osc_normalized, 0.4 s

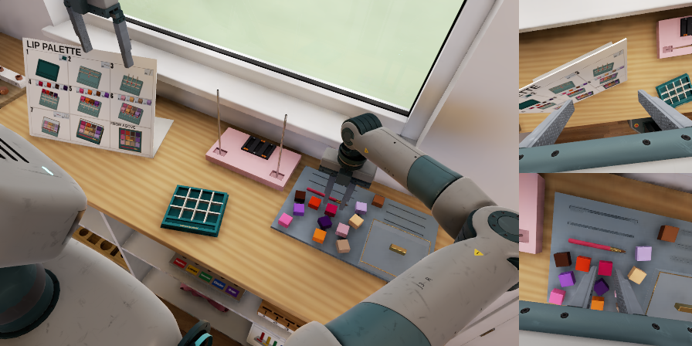R 653 -214 61, 0 0 -100, 5 -100 0, 35. L 605 458 317, 0 0 -100, 0 -100 0, 128. Base. Camera 42 -243 813, 60 26 -76, 45 -89 6

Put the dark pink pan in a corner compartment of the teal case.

[0.003, -0.002, -0.040, -0.001, 0.003, 0.021, 0.46, 0.000, 0.000, 0.000, 0.000, 0.000, 0.000, -1.00, 0.000, 0.000, 0.000]
